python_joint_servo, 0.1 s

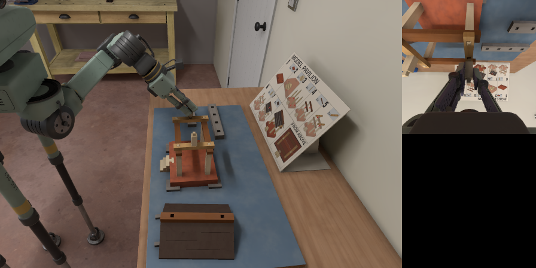R joints -66 102 52 131 94 95 -68, 664 -15 220, 65 0 -76, -1 100 -1, 15. Torso joints 602. Base. Camera 614 -676 670, 11 76 -65, 99 -11 3
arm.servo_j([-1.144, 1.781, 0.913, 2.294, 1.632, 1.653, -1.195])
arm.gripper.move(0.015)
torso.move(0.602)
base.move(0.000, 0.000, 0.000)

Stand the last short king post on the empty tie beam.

arm.servo_j([-1.147, 1.770, 0.930, 2.308, 1.649, 1.645, -1.200])
arm.gripper.move(0.000)
